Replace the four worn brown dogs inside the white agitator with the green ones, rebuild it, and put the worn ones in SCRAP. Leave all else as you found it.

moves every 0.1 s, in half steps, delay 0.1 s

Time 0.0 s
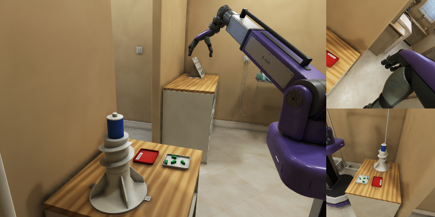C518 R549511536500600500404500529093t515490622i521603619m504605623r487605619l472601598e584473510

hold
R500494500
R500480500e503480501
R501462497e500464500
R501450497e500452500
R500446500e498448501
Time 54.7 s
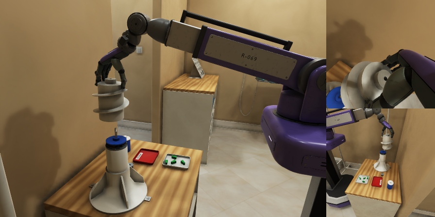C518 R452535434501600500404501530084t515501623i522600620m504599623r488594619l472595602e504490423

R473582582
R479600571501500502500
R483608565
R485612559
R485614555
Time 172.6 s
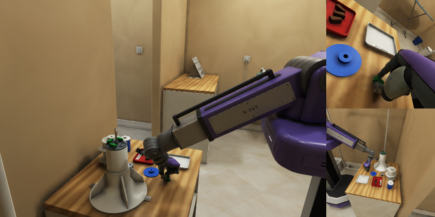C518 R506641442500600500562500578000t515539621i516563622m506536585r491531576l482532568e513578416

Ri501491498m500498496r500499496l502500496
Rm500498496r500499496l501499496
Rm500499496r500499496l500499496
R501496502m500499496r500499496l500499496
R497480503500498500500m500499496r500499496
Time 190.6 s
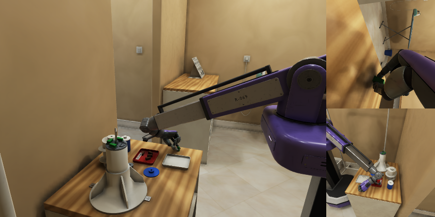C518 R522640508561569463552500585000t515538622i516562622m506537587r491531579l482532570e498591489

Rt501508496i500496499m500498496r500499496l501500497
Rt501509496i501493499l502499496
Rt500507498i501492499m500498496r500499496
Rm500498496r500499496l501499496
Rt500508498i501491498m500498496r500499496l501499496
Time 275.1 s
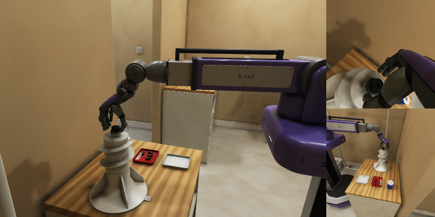C518 R454573423507600498405507529053t522510620i521578623m504578623r488579620l472580607e504520417

R503498501t496505501
Rt497503500
R500500496500498500500
R492502468497488493500t497503500
R481502443496476486500t498503500
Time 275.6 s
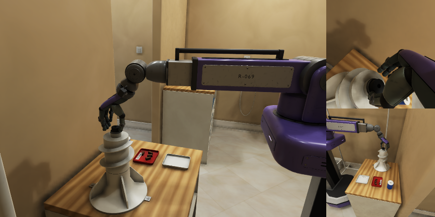C518 R454573420509600498404510526046t515516622i521578623m504578623r488579620l472580607e502520415

R454500457497470488500t500501500
R434500490498470496500
R434498529498470501500
R456498554500470500500
R493498567500470500500
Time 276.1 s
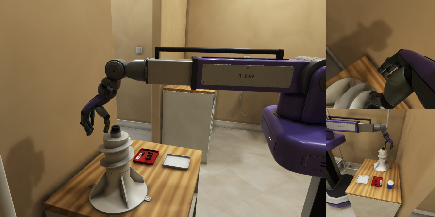C518 R441573418515599500401515502045t514518622i521578623m504578623r488579620l473580607e488519417

R525498561498470501500
R552498523498470501500
R564498482501470502500
R556498464501470502500
R538498463500470500500t501499500
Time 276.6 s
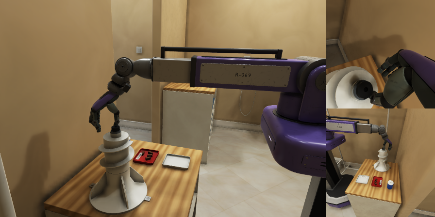C518 R451573423513599505405514471044t509518621i521578623m504578623r488579620l472580607e495519428

R520500461499470498500t507499501
R506498456499470498500t509502501
R490498458499472498500t510505500
R476500467500472500500t507509499
R469500485500470500500t502510498
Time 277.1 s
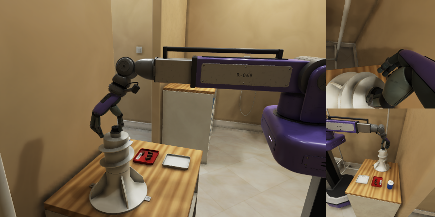C518 R452573413512599509417515446049t520513623i521578623m504578623r488579620l472580607e492519424

R471498504500470500500t498508498
R482498519500470500500t496504499
R493500529498470501500t493501500
R509500531498470501500t492496501
R526502528498470501500t491491502
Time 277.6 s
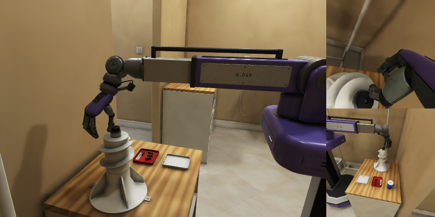C518 R448573416509599511433514428033t520529619i521578623m504578623r488579620l472580607e484519428

R542500521493470503500t494486503
R550496515488472508500t499482503
R542494516484482509500t506483503
R529494520483494510500t509490501
R512496517t505499500
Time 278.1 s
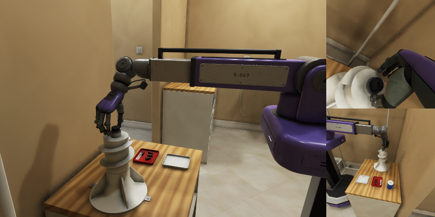C518 R457572421500600502450502413051t513512622i521578623m504578623r488579620l472580607e492521439

Rt502504500
R501498502t501506500
Rt500501500i500498501m500498500r500498500l500498500
Rt500503500i500495501m500495500r500495500l500496501
Rt500504500i500496500
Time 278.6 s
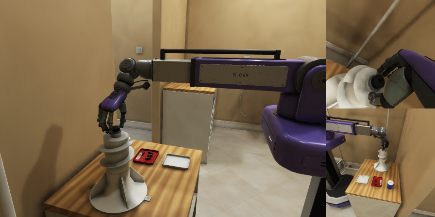C518 R457572422500600500450500414045t515515622i521576623m504576623r488577620l472578607e492522440

Rt500505500
Rt500504500l500499500
Ri500498500m500499500
Rt501509498i500490499m500496499r500494499l500494500
Rt500503500i500497500m500497500r500495500l500496500
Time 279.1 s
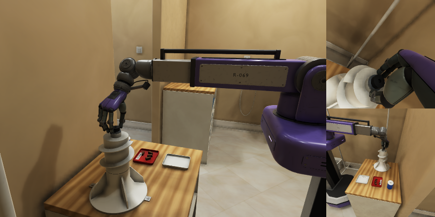C518 R457572422500600501450500414036t515521622i521572623m504573623r488574620l472575607e492521440

Rt500504500i500497500m500495500r500494500l500493500
Rt499503500i500502500m500496500r500495500l500493500
Rt500504500m500495500r500494500
Rt500499500m500495500r500494500l500495500
Rt500499500i500501500m500495500r500495500l500496500
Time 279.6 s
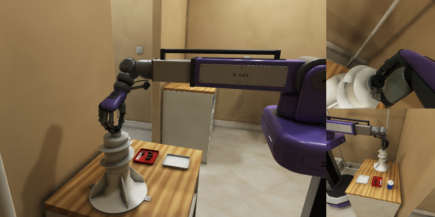C518 R457572422500600501450500414026t515526622i521569623m504566623r488564620l472565608e492521440

Rt500504499m500499500r500500499l500501500
Rt501516496i500494499m500497498r500501500l500502500
Rt502519495i500492499m500496498r500502500
Rt501516495m500495498
Rt502519493i500492498m501493497
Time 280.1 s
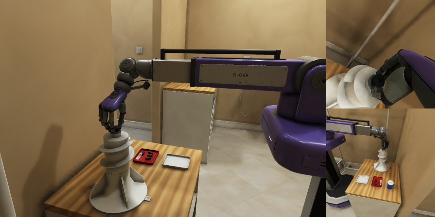C518 R457572422500600501450500414022t515529622i521568623m504565623r488563619l472565608e492521441

Rt502522492i499490498m501492497
Rt503525490i499488497m501491497
Rt503528487i499486496m500490496
R502498499498504501500t504533484i499483495m500488495
R502498499498528501500
R502498499500556500500
R501498497500570500500
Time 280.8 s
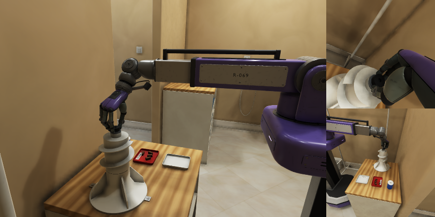C518 R458572422500600500434500425020t515530621i521567622m503564622r488563619l472565608e497522438

R500498500500572500500
R500498500501572502500
R500498500501574502500
R500498500501574502500
R500498500501574502500
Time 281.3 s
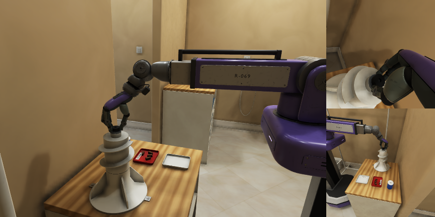C518 R458572422500600500402500481020t515530621i521567622m503564622r488563619l472565608e509522426

R500498500501572502500
R500498500500572500500
R500498500500572500500
R501498502501574502500
R501498502503574501500
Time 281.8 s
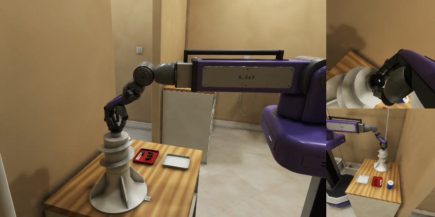C518 R458572421500600499408500539020t514531621i521567622m503565623r488563619l472565608e510521414

R501498502502572499500t505528487i500484496m502489496
R502498504500572500500t504523490i500487497m502490496
R502498504500572500500t506526488i499485496m501488495
R502498504500572500500t508530486i498484495m500486495
R501498502500572500500t510531485i498483495
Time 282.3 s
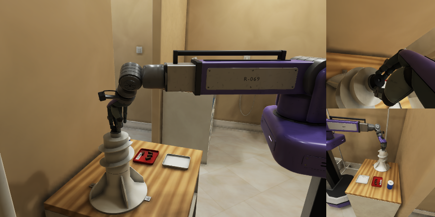C518 R458572422500600500451500587020t510531621i522567622m504565622r488563619l472565608e501522402

R501498502500572500500t512531485i498483495m501489496
R501498502499570498500t514531485
R501498502499554498500
R500498500499536498500
R503498501500526500500t517532484
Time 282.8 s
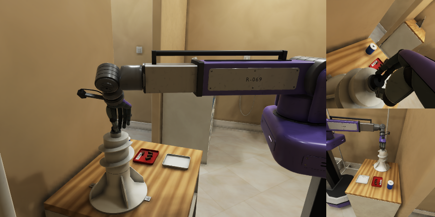C518 R457572422500600501508499600019t507531620i523566622m505565623r488563619l472565608e485522395

R503498501500494500500
hold
Rt518532484i497482495
hold
Rt518532483
Rt513522491i498488497m500493497
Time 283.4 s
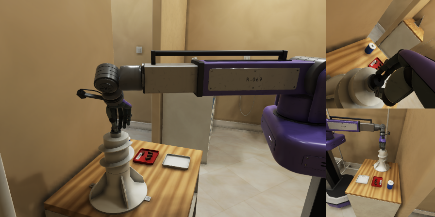C518 R458572421500600501504499600019t509531621i522567623m505564623r488563619l472565608e486522395

Rt503505498i500497499m500498499
R499498503t499500500i501500500m500501500
Rt499499500i501500500r500501500l500501500
Rm500501500r500502500l500502500
Rt502500500i500501500m500502500r500502500l500502500
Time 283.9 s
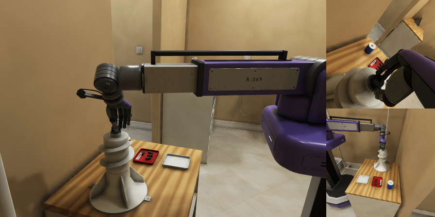C518 R458572422500600501505499600023t508529621i522569623m505565623r488564619l472565608e485522395

Rt502497500i500504500m500504500r500504500l500504500
Rt504491500i500509500m500508500r500509500l500508500
Rt506487500i499511500m500510500r500512500l501509500
Rt505490500i499509500r500510500l501507499
Rt503496501l500506499
Ri500501500
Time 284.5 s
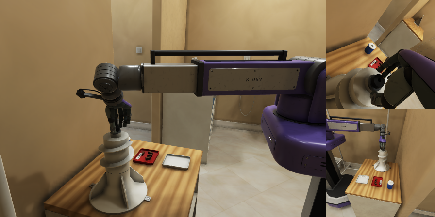C518 R457572422500600501505499600046t514517621i521580623m505576623r488576620l473576607e485522395

Ri500499500
Ri500498500m499501500
R503492501t500497500i500502500m499505500r500504500l500504499
R503472503t500493500i500506500m500508500r500508500l500507498
R502454510500498500500t500490500i500509500m500510500r500510500l500509497
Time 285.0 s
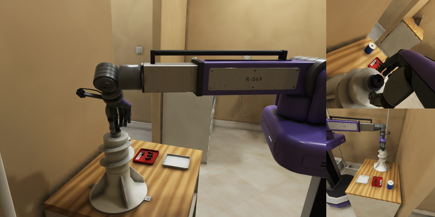C518 R457571422500600501505499600051t515515622i521582623m504580623r488580620l472582606e485521395

R500454524500490500500t500489500i500510499m500510500r500510500l500509497
R498468545500480500500i500506499r500507500
R496484570498470501500i500502500
R494500586498464501500
R492520591501462502500
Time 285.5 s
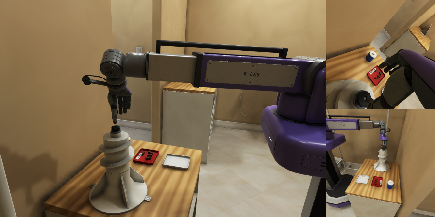C518 R456564435500600500485500599073t515503622i521592622m504592623r488592620l472592603e489514408

R493542588501460502500
R492560591501460502500
R491572598501458502500
R493576602501456502500
R493576602501454502500
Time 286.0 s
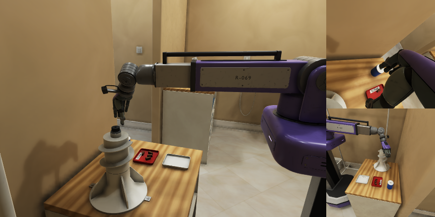C518 R454578457500600500453500588073t515503622i521592622m504592623r488592620l472592603e494524427

R493576602501456502500
R491578603501456502500
R491578603501456502500
R492576600501456502500
R492578600501456502500
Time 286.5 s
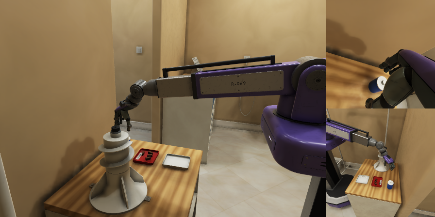C518 R451600486500600500419500558073t515503622i521592622m504592623r488592620l472592603e498545463

R492574595500458500500
R493566588500462500500
R494556570501470502500
R497546543501482502500
R500534520500490500500
